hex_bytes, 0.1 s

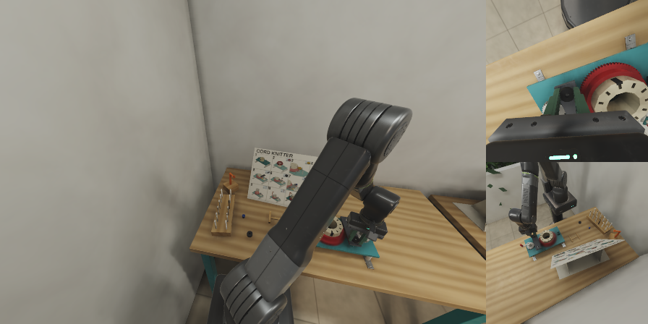R 452 636 370, 0 100 0, -89 0 45, 26. Base. Camera 1562, 0 57 82, 100 0 0

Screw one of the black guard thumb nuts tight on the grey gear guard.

800800800800800800A2E800800800
